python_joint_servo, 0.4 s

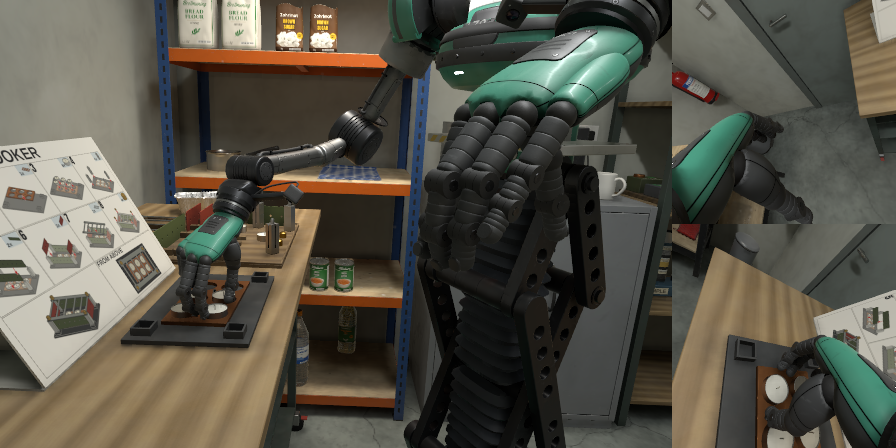R joints 14 26 -34 89 32 -49 -5, 475 -122 895, 2 0 -100, 84 54 1, 48, tips 15 15 124, 24 78 125, 6 78 125, -10 41 65, -21 39 59. L joints -13 48 15 130 42 -79 20, 393 337 1113, 0 1 -100, -100 1 0, 96, tips 15 12 123, 21 -106 124, 4 -106 125, -13 -107 122, -28 -104 102. Torso joints 462. Base. Camera 639 547 1191, -48 -85 -24, -87 48 3
right.servo_j([0.247, 0.462, -0.586, 1.549, 0.563, -0.859, -0.089])
right.gripper.move(0.048)
right.move_thumb(0.015, 0.015, 0.124)
right.move_index(0.024, 0.078, 0.125)
right.move_middle(0.006, 0.078, 0.125)
right.move_ring(-0.010, 0.041, 0.065)
right.move_little(-0.021, 0.039, 0.059)
left.servo_j([-0.235, 0.833, 0.266, 2.270, 0.733, -1.373, 0.344])
left.gripper.move(0.096)
left.move_thumb(0.015, 0.012, 0.123)
left.move_index(0.021, -0.106, 0.124)
left.move_middle(0.004, -0.106, 0.125)
left.move_ring(-0.013, -0.107, 0.122)
left.move_little(-0.028, -0.104, 0.102)
torso.move(0.462)
base.move(0.000, 0.000, 0.000)

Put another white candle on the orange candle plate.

right.servo_j([0.099, 0.585, -0.465, 1.736, 0.517, -0.892, 0.060])
right.move_thumb(0.015, 0.014, 0.124)
right.move_ring(-0.010, 0.040, 0.066)
left.servo_j([-0.235, 0.833, 0.266, 2.272, 0.732, -1.374, 0.345])
